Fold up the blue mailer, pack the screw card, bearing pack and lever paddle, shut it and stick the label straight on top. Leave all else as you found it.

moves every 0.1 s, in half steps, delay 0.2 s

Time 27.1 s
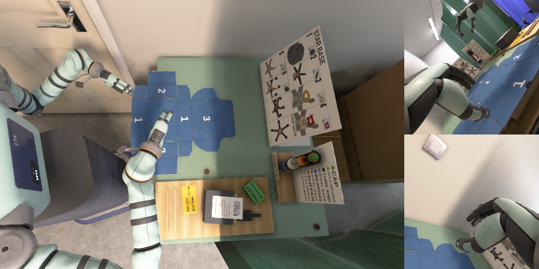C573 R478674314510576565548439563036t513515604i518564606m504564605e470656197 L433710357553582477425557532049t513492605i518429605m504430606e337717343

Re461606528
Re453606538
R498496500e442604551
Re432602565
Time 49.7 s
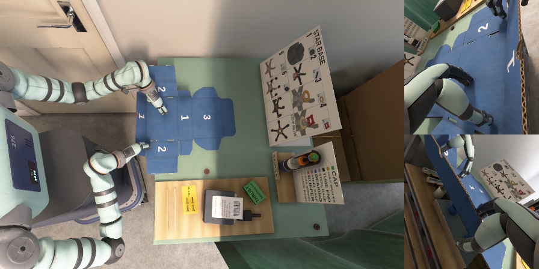C573 R450728298522597514581474552036t513515604i518564605m504564605e435710208 L464727347493600507426490567069t513502604i517421605m504421605e387711354

R506498501 Li501497500
hold
Lm500495501
Li501496499
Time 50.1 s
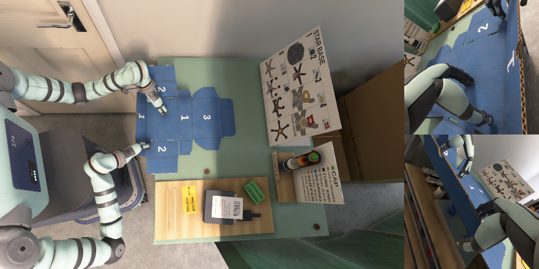C573 R451728298522597514581474552036t513515604i518564605m504564605e435710208 L463727347494600507427491567069t513502604i517421606m504421605e386711354

hold
R504498501 Lm500494501
R524490504 Li501496499
R552476507497500504500
R566468516497500508500e541476521 Li501496499
R564468528494500509500e542474536 Lm499494502
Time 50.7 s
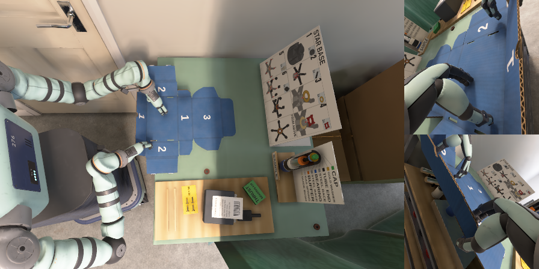C573 R454727299521597513581475552036t513515604i518564605m504564605e436709209 L463727347494600507426491567069t513502604i517420606m504421605e386711354

R551474544492500511500e533480557 Li501495499m499493502
R534478559494500511500e524482571
R516486570494500511500t500502500e512486579 Lm499492502
R497498573492500513500t500503500e502488584 Li501495499
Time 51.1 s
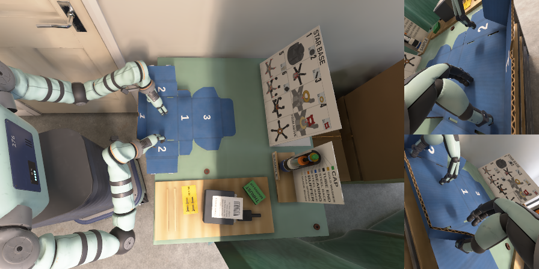C573 R466721306514599509583484553038t513513604i518564605m504564605e444704217 L463727347494600507427490567069t513502604i517421605m504421605e386711353

R481508564492500513500e491492574 Li501499500m500491502
R470516554492500513500e483496560 Li500502501m500490502
R469520537494500511500e483500542 Li499504501m500489502
R472520521496500510500t502501500e486504524
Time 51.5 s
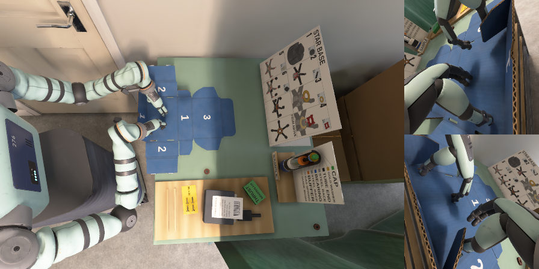C573 R464722321504600502584495554036t512515604i518564605m504564605e445702234 L464728347494600507427490567071t513502604i519415604m504422604e386711353

R482512511 Li499504501m499488502
Li499505501
Lm499487502
Rt503498500
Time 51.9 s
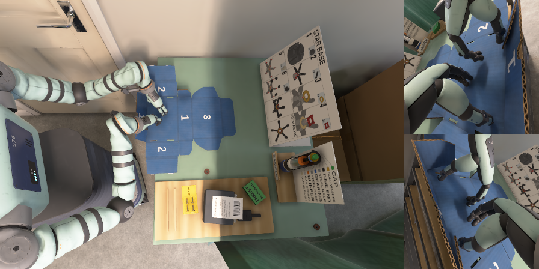C573 R459725325499600499584502554034t511518604i518564605m504564605e442702241 L464728347494600507427490567070t513502604i518417605m503422605e386711353

Li499506500m500486501
Rt504497501 Lm500485501
Rt504496501
Lm500484501
Rt504496501
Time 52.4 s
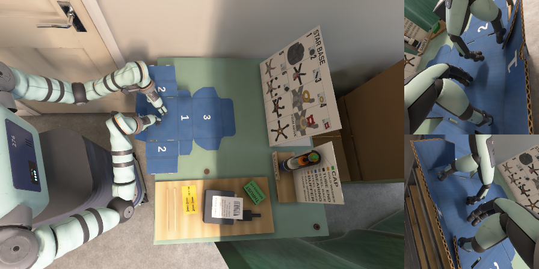C573 R459725325499600499584501554034t511517604i518564605m504564605e442702241 L464727347494600507427490567069t513502604i517420605m503422605e386711353

Li501502501m499484501
Rt504496500
Rt504496500 Li501501501m499484501
hold
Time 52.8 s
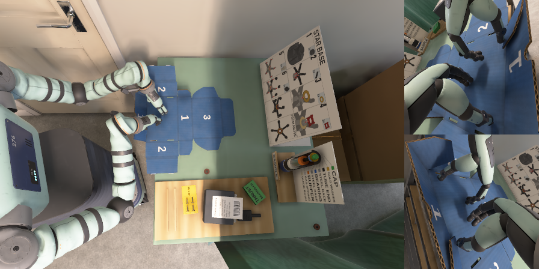C573 R459725325499600499584501554035t512516605i518564605m504564605e442702241 L463727347494600507426490567069t513502604i517421605m504421605e386711353

Rt505496500 Li501500500
Lm499484500
hold
R507498497t504496501 Li501499500m499483500
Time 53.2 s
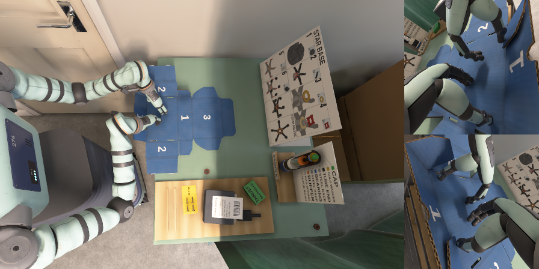C573 R459725325499600499584501554036t512515604i518564605m504564605e442702241 L463727347494600507426491567069t513502604i517421606m504421605e386711353

R533490486500494500500
R560482472500486498500e550474458 Lm498483500
R572478460505480495500t499500500e560466435
R571480454509476494500t497503499
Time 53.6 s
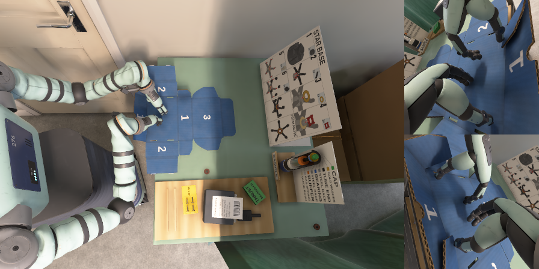C573 R461724324499600499583501556039t516512605i518564605m504564605e444701239 L463727347494600507426491567070t513502604i518420605m504420605e386711353

R559488452514474490500
R549494450516474489500 Li501499500
R547496449516474489500t499501500 L498520502498500502500e488502508
R547496451518472489500 L497518504491500492500e473506516
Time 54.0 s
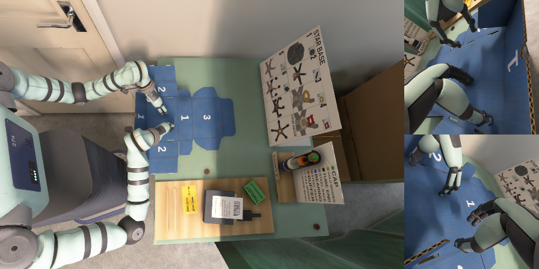C573 R476720315505600506572493569038t514514604i518564605m504564605e454695223 L463727347494600507426491567070t513502604i518420606m504420605e386711354

R545496453519472487500 L495516503492500488500e469510505
R543496451519472487500 L494512501497500485500i499500500m499490500
R541496450519472487500 L494508499499500482500t500496500i499502500m500494499
R540502456518472489500 L492506501501500480500t501482501i499510501m501509501
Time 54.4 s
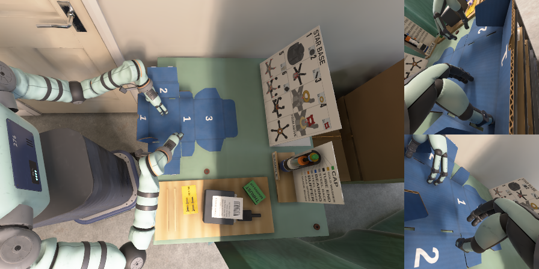C573 R486720304511597521554477581037t513515604i518564605m504564605e456691204 L463728348503600501426502568076t513502604i519419606m503409605e381713355

R533518473520472489500e521442463 L494506501502500488500t502468499i499518500m501517501
R531530487524476492500 Lt502465498i499522500m501518501
R526530505519484493500 Lt502476498i500514500
R519522518513490494500 Lt501494500i500501500m500510499
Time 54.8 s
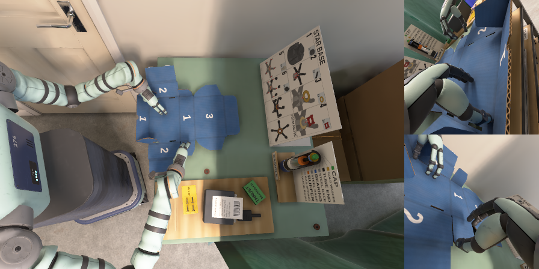C573 R495721296514592537533460586037t513515604i518564605m504564605e459681191 L462728347516599501427511568065t512496605i517425606m503411606e375715352

R509510528507494497500 Lt500507501i500494500m500504499
R505500529 Lt500512501i500491500m500500499
R496500522 Lt500515501i500489500m500497500
R496500510t500501500 Lt500517501i500489500m500496500
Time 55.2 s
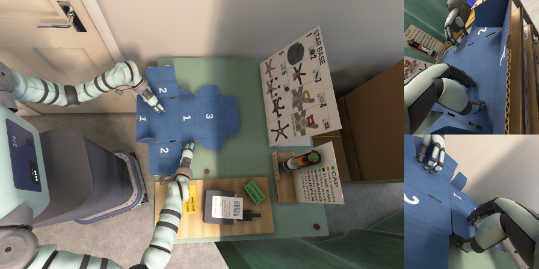C573 R500726299514587548523450583036t513515604i518564605m504564605e467667197 L463728348515599501427511568035t513478604i517436606m503426605e375715352

Rt501504500i500498500m500499500 Lt500517501i501492500
Rt501510499i500494499m500497500 Lt500517501i500495500m500498500
Rt501516497i500490498m500495499 Lt501516500i500497500
Rt501514498m500494499 Lt501514499i500498499m500499500
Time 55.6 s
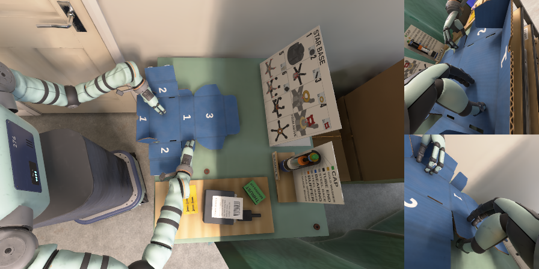C573 R500726301513587548523450584037t512514604i518563605m504564605e467668199 L463728347515599501427511568047t512482605i517425606m503422605e376715352

Rt502508499 Lm500499500
Rt502501501i500499501 L499510504497500504500i500498500
Rt502498501i500501501m500498500 L501510504498500514500t500505500
R494488513t501497501i500502501m500499500 L501510504498500522500t500505500i500499500
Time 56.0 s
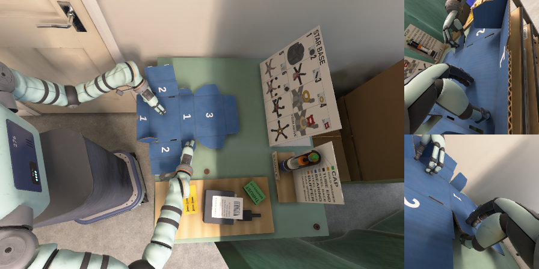C573 R500726301513587548523450583022t512524603i518556604m504561605e467668199 L463728347515599502427510568061t512495605i517422605m503421605e376715352

R496466524496500501500t501500500i500501500m500498500 L501512504502498525500
R496456534491500503500t500492501i500507501m500504501 L502512502508498524500
R498456546487500504500t500492501 L500512502513500521500
R498466557485500503500t500492500 L500516502513500517500t500503500m500498501
